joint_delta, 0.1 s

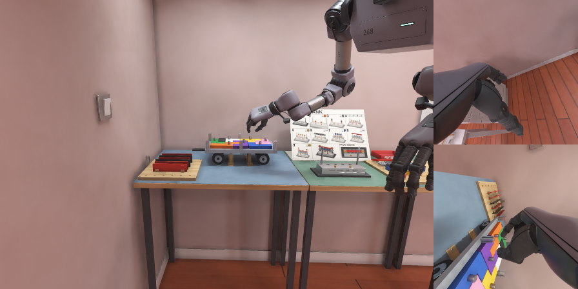R joints -40 23 115 -43 -54 37, 267 -477 183, -3 -65 -76, 98 -17 11, 12, tips 15 27 124, 22 65 126, 5 43 74, -11 40 66, -27 38 60. L joints -22 7 134 1 -76 0, 340 300 222, -1 9 -100, -100 4 2, 96, tips 15 12 123, 26 -105 124, 5 -106 125, -16 -106 122, -40 -102 103. Torso joints 649. Base. Camera 867 590 415, -35 -90 -24, -93 36 0

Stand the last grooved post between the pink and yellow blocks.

R546516460549566424499t501499500i501500500m500500500r500500500l500500500 B500500500
